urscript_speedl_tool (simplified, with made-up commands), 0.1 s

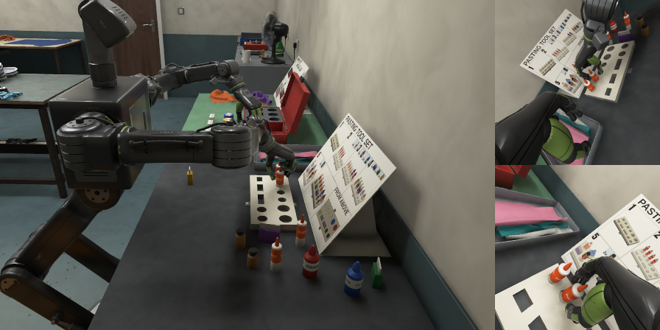R 121 546 1044, 6 100 2, 90 -6 43, 38, tips 15 20 125, 24 73 126, 6 73 125, -10 40 66, -21 39 59. L 10 446 1239, 1 100 0, -79 1 61, 43, tips 15 -17 124, 23 -76 126, 7 -76 126, -10 -40 66, -21 -39 60. Base. Camera 620, 1 44 90, 100 -2 0

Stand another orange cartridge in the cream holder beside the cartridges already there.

right: speedl(in_tool([-0.001, 0.003, -0.049, 0.00, 0.00, 0.00]), a=5)
right: rq_move(155)
right: set_thumb([0.000, 0.000, 0.000])
right: set_index([0.000, 0.000, 0.000])
right: set_middle([0.000, 0.000, 0.000])
right: set_ring([0.000, 0.000, 0.000])
right: set_little([0.000, 0.000, 0.000])
left: speedl(in_tool([0.000, 0.000, 0.000, 0.00, 0.00, 0.00]), a=5)
left: rq_move(139)
left: set_thumb([0.000, 0.000, 0.000])
left: set_index([0.000, 0.000, 0.000])
left: set_middle([0.000, 0.000, 0.000])
left: set_ring([0.000, 0.000, 0.000])
left: set_little([0.000, 0.000, 0.000])
set_base([0.000, 0.000, 0.00])
